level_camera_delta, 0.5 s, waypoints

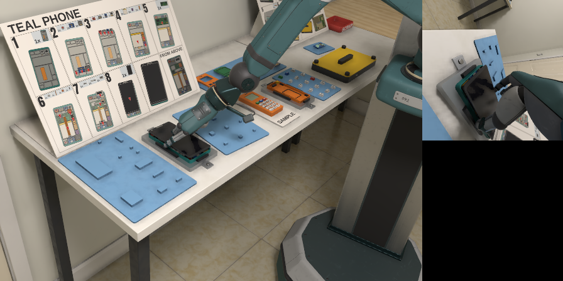R -38 675 954, -40 83 38, -69 0 -73, 49, tips 15 4 124, 15 91 126, 6 45 63. Base. Camera 1507, 4 58 81, 100 -7 0

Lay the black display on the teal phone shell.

R500501500500500500499t500499500i500501500m500500500 B500500500
